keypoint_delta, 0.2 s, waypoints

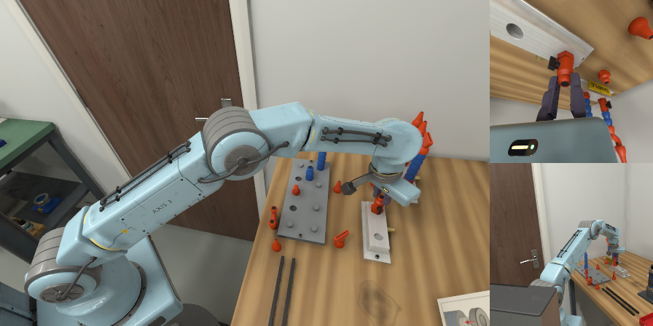R 283 538 405, 13 99 6, -48 1 88, 18. Camera 633, -8 69 72, 99 12 0

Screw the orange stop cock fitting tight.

R502500508487500499521500473
